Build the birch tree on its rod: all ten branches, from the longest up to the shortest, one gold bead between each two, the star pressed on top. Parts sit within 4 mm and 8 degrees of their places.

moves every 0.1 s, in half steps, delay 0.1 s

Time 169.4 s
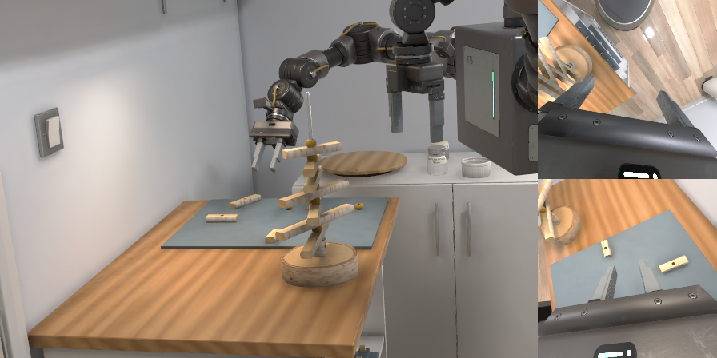C514 R489621748466571438413500549039e567555820 L561577606500600501541500409110e590499550

R470548603502522500500
R470550605502520500500
R470550603500518500500
R471548601500518500500
R474542588500514500500
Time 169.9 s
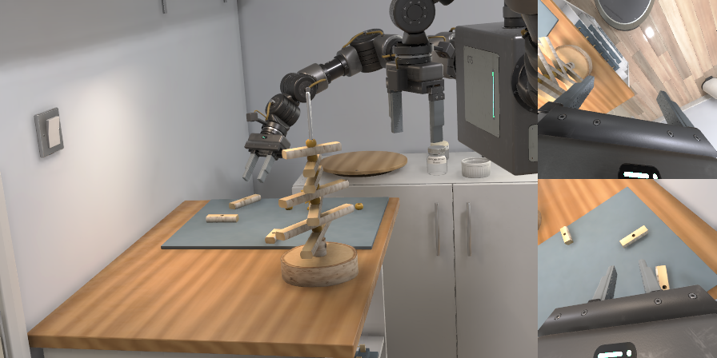C514 R481634774456571445422501563039e570561823 L561577606500600501541501409110e590499550

R480534570502510500500
R487522547
R493512529
R496504514500502502500
R498502504
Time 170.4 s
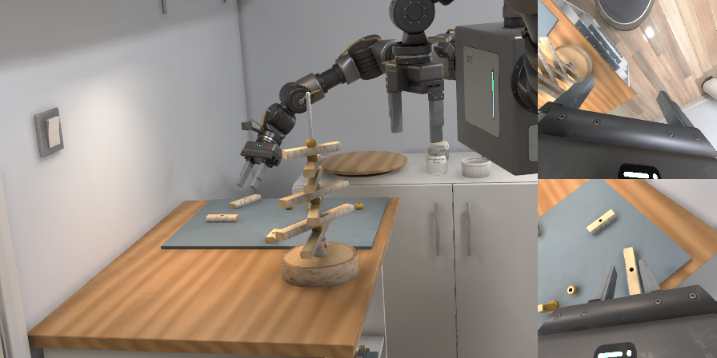C514 R476640788453571448426500567039e569563822 L561577606500600501541500409110e590499550

hold
hold
hold
hold
R497514494
R491528489
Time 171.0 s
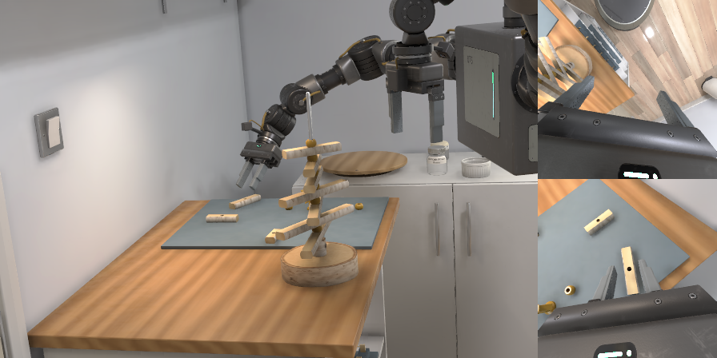C514 R476641788452570448427500568039e569564822 L561577606500600501541500409110e590499550

R489540489
R491540491
R497530494
R498516498500500500500
hold
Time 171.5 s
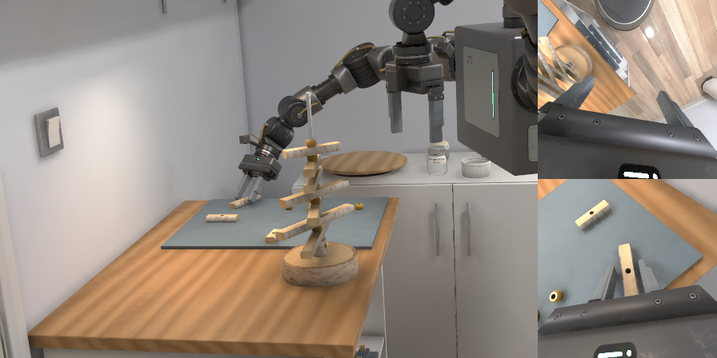C514 R474650786452571448427500568039e565569819 L561577606500600501541500409110e590499550

hold
hold
R500500500500500500461
hold
hold
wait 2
